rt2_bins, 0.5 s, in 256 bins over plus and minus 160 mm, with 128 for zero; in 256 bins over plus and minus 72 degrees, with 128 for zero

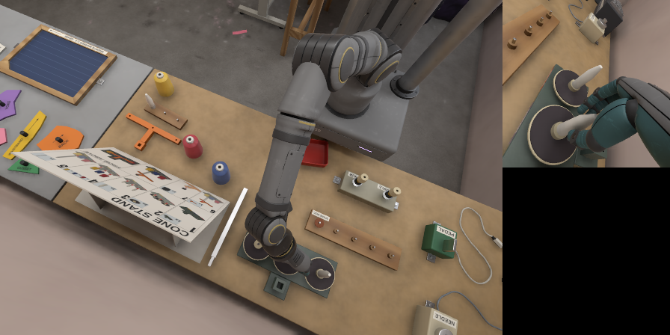R 553 24 83, 0 0 -100, 27 96 0, 25, tips 12 21 104, 18 58 106, 4 58 105. Base. Camera 620 -101 761, -35 -10 -93, -40 91 5

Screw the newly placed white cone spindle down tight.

0 128 128 128 128 128 200 177 128 128 128 128 128 128 128 128 128 128 128 128
